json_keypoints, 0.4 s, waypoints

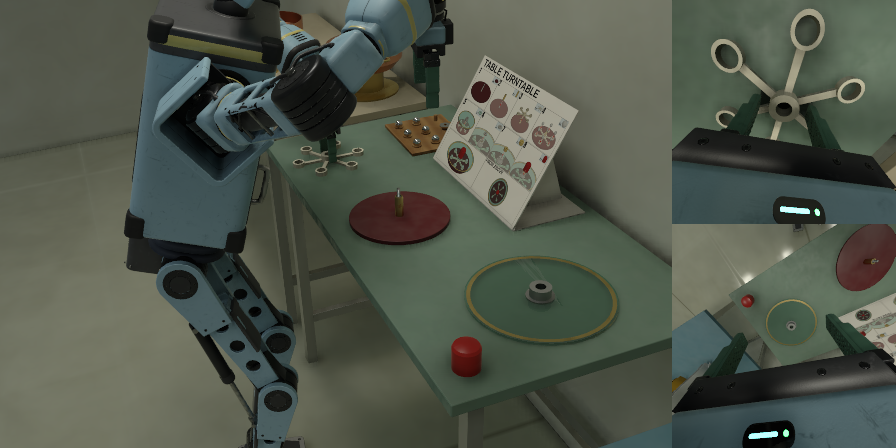R 397 -318 463, 0 0 -100, 0 100 0, 110. L 249 401 21, 1 -1 -100, -25 97 -1, 63. Base. Camera 169 -1629 976, 4 86 -50, 99 -8 -7
{"right": {"points": [396.3, -317.5, 582.8, 396.6, -382.7, 462.9, 396.7, -252.7, 462.7]}, "left": {"points": [247.8, 401.6, 141.0, 238.3, 441.0, 20.7, 259.5, 360.8, 21.3]}, "base": [0.0, 0.0, 0.000]}

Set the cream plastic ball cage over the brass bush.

{"right": {"points": [396.4, -317.6, 582.7, 396.8, -382.7, 462.8, 396.8, -252.7, 462.6]}, "left": {"points": [247.8, 401.8, 140.2, 243.5, 421.9, 20.0, 254.4, 380.3, 20.3]}}
